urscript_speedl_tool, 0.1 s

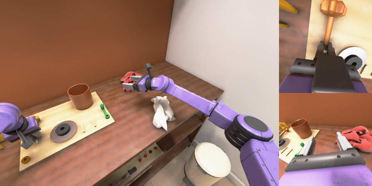R -59 395 558, -84 26 48, 50 0 87, 72. L -474 504 286, -18 95 24, 80 0 61, 16. Base. Camera 531, 0 65 76, 100 0 0

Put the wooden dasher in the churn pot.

speedl(in_tool([0.000, 0.000, 0.000, 0.00, 0.00, 0.00]), a=5) # right
rq_move(60) # right
speedl(in_tool([0.050, 0.047, -0.114, -0.26, -0.10, -0.27]), a=5) # left
rq_move(255) # left
set_base([0.000, 0.000, 0.00])
